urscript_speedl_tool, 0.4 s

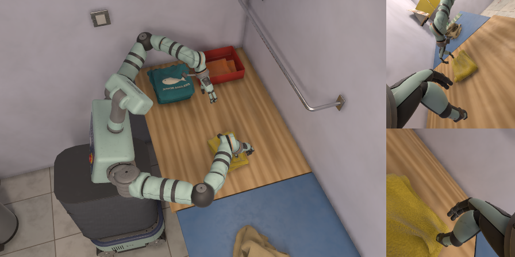R 231 1410 839, 0 100 0, 93 0 38, 42, tips 13 11 104, 18 66 105, 4 66 105. L 68 1294 1100, 5 100 5, -60 -1 80, 59, tips 12 -3 105, 18 -75 105, 3 -75 105. Base. Camera 2265, 0 82 57, 100 0 0

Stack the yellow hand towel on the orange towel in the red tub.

speedl(in_tool([-0.001, 0.000, -0.012, 0.00, 0.00, 0.00]), a=5) # right
rq_move(125) # right
set_thumb([0.000, 0.000, 0.000]) # right
set_index([0.000, 0.000, 0.000]) # right
set_middle([0.000, 0.000, 0.000]) # right
speedl(in_tool([0.000, 0.000, 0.000, 0.00, 0.00, 0.00]), a=5) # left
rq_move(65) # left
set_thumb([0.000, 0.000, 0.000]) # left
set_index([0.000, 0.000, 0.000]) # left
set_middle([0.000, 0.000, 0.000]) # left
set_base([0.000, 0.000, 0.000])
